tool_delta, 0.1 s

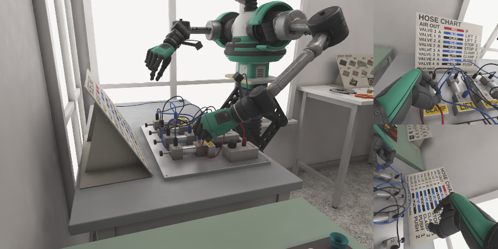R -119 129 964, -36 93 -6, -35 -19 -92, 14, tips 15 26 125, 15 68 125, 6 43 74, -10 40 66, -22 39 59. L 46 277 762, -33 70 63, 89 1 46, 1, tips 15 -36 124, 16 -60 125, 7 -45 63, -10 -43 56, -22 -42 51. Base. Camera 365, 0 31 95, 100 0 0

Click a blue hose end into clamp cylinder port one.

R500500500500500500499t500500500i500500500m500500500r500500500l500500500 L498500502500500500499t500493498i501507498m500500500r500500500l501501500 B500500500
